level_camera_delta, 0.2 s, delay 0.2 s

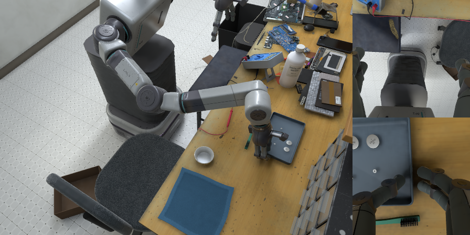R 265 835 453, 27 95 -14, -51 2 -86, 17, tips 0 -17 145, 12 17 146, -12 17 146. L 135 587 873, 0 100 0, -52 0 -86, 126, tips 0 75 145, 12 -74 147, -12 -74 147. Camera 1609, -6 80 60, 100 8 0

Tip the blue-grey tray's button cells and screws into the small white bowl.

R500507501500500500496t500504499i500497499m500497499 L500500500
